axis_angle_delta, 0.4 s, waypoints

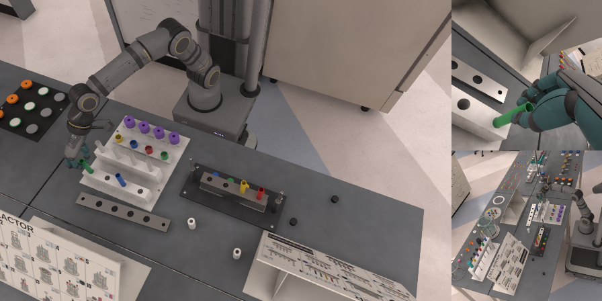R 563 -171 121, 0 1 -100, 98 -19 0, 9, tips 14 32 105, 19 53 104, 3 53 103. Base. Camera 830 388 990, -47 -17 -86, -38 93 2

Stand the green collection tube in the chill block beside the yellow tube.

position: -0.4 0.9 7.0; rotation: -0.50 -0.42 0.76 0.3; gripper: 0.0; thumb: -0.1 0.6 -0.2; index: 0.0 -0.3 -0.1; middle: 0.0 -0.3 -0.1
base: 0.0 0.0 0.0
